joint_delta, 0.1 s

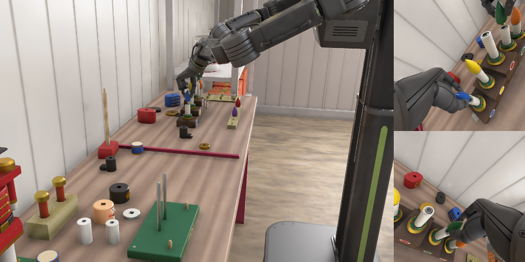R joints 69 56 -92 101 36 -56 74, 563 -268 164, 1 1 -100, 99 -17 1, 9, tips 14 24 105, 13 53 106, 6 38 54, -8 36 49, -18 34 44. L joints 60 7 -84 73 34 -62 54, 563 -72 124, -5 3 -100, -94 34 6, 8, tips 13 -24 104, 13 -52 105, 6 -38 54, -9 -35 49, -18 -34 44. Torso joints 764. Base. Camera 249 1355 507, 18 -92 -34, -98 -19 1

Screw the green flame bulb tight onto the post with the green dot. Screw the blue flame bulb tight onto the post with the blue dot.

R494494498493495502502491t501510498i501490497m500500500r500499500l500500501 L493497498491494509501492t501492498i501508498m500500500r500500500l500500500 B500500500
